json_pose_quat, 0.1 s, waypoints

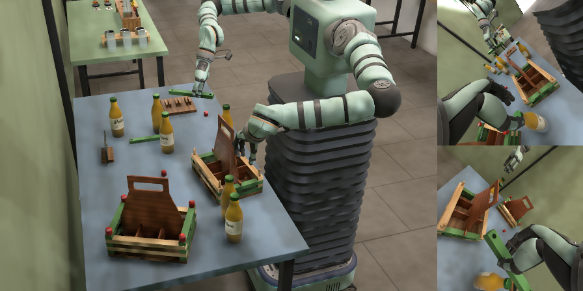R 433 -64 256, 17 -11 -98, 51 86 -1, 15, tips 14 23 104, 18 51 105, 3 51 106. L 402 349 243, 0 0 -100, -27 96 0, 34, tips 13 -16 105, 18 -62 106, 4 -63 106. Base. Camera 802 1418 1019, -24 -81 -54, -96 29 -1
{"right": {"position": [0.433, -0.064, 0.256], "rotation": [0.097, 0.265, 0.959, -0.030], "gripper": 0.015, "thumb": [0.014, 0.023, 0.104], "index": [0.018, 0.051, 0.105], "middle": [0.003, 0.051, 0.106]}, "left": {"position": [0.402, 0.349, 0.243], "rotation": [0.000, -0.135, 0.991, -0.001], "gripper": 0.034, "thumb": [0.013, -0.016, 0.105], "index": [0.018, -0.062, 0.106], "middle": [0.004, -0.063, 0.106]}, "base": [0.000, 0.000, 0.000]}

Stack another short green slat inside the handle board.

{"right": {"position": [0.405, 0.034, 0.275], "rotation": [0.096, 0.158, 0.983, -0.017], "gripper": 0.001, "thumb": [0.015, 0.039, 0.100], "index": [0.017, 0.040, 0.101], "middle": [0.004, 0.044, 0.102]}, "left": {"thumb": [0.012, -0.016, 0.105]}}
